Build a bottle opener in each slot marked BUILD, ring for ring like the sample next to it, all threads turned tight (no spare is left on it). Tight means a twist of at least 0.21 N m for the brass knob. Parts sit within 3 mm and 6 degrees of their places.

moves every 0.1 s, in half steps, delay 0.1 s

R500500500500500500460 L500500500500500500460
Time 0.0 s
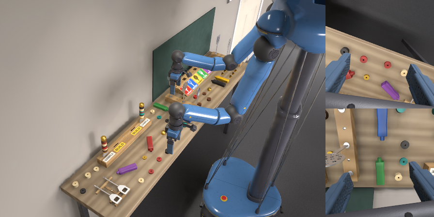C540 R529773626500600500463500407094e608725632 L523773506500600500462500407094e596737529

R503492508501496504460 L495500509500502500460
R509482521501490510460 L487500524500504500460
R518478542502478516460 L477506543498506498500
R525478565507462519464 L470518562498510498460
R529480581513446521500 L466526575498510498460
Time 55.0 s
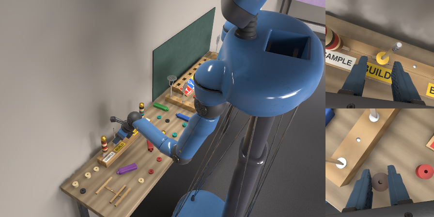C540 R571809649450587496481494598028e591751574 L448798538453586521540499592042e531749472

R487392510510502517500 L559490426507500505500
R483390512505502520500 L556498420504498503500
R477392509502504518500 L554504420501496504500
R465400495502504516500 L552510419498496502500
R450410474502504512500 L549514415498494498500
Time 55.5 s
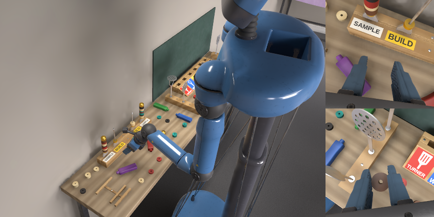C540 R565777651437578505487483598028e591751571 L465797515449583523538498592042e555752449

R437426454501502508500 L548516417497492496500
R428444441 L544518420497492496500
R425462433500498500500 L539520430497492496500
R426476427500496498500 L533520443495492495500
R426486425499496496500 L526520454495494495500
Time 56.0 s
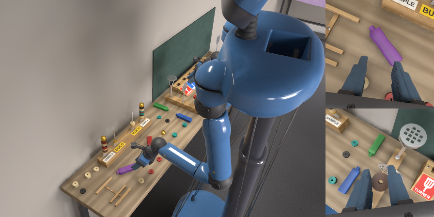C540 R548764636436577506487482598028e589752562 L476802496450585518532499595042e569749440

R425492423499496496500 L520520465497496496500
R425496421499496496500 L512518480498496498500
R427496421500496498500 L507516489
R425496423500494500500
R423498423498492500500
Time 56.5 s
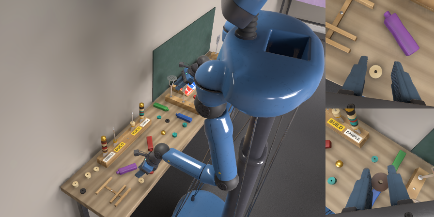C540 R527762615439579504483483597028e591752549 L480807489452586514529500596042e575747437

R421498424496492501500
R420500426494492501500
R418500428494494501500
R418500428494494501500
R418502428494494499500
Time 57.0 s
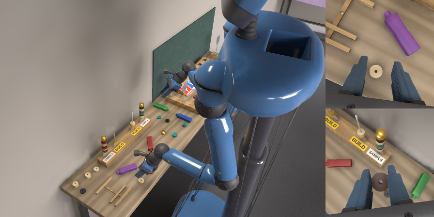C540 R505761594439579497477486596028e595752549 L480806489452586514529500596042e575747437

R418502428494494499500
R418502426494494499500
R418502426494494497500 L500502500
R416502428494494499500
R416502428494492499500
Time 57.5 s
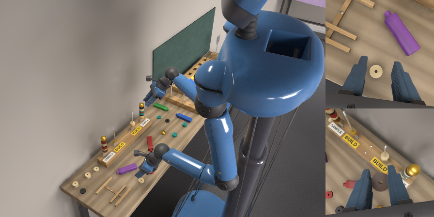C540 R483762573441580489471492595028e585753556 L480807489452586514529500596042e575747437

R418502428494492501500
R418502428494494501500
R418502432494494501500 L500498500
R423502437494494501500
R432506444496494499500
